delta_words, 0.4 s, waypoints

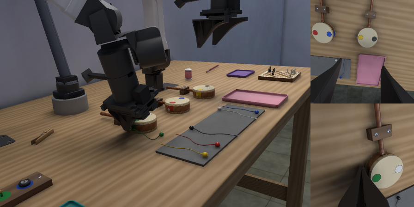R -83 239 608, 18 95 25, 58 -31 76, 1. L 145 87 849, -2 100 -1, 69 2 73, 75. Camera 256, -2 30 95, 100 6 0

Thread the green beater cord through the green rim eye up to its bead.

R left 6 away 4 cw 1 tipleft 2 close 1 L tipaway 0
